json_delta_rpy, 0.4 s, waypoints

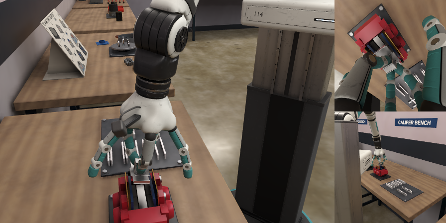R 718 -35 143, 13 -13 -98, -66 -75 1, 11, tips 0 -13 146, 89 -29 145, 7 12 146, -7 12 145, -89 -29 145. Base. Camera 1065 306 499, -70 -55 -45, -61 79 -1

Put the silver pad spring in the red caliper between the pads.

{"arm": {"position": {"x": 7.1, "y": 10.5, "z": 0.0}, "rotation": {"roll": 0.1, "pitch": -0.3, "yaw": -0.1}, "grip": 0.00, "thumb": {"thumb_x": 0.0, "thumb_y": 26.2, "thumb_z": -19.3}, "index": {"index_x": 0.1, "index_y": -0.1, "index_z": -0.1}, "middle": {"middle_x": -8.2, "middle_y": -22.8, "middle_z": -16.0}, "ring": {"ring_x": 7.0, "ring_y": -21.0, "ring_z": -14.0}, "little": {"little_x": -1.6, "little_y": -0.4, "little_z": -0.3}}, "base": {"forward": 0.0, "left": 0.3, "turn_left": 0.0}}
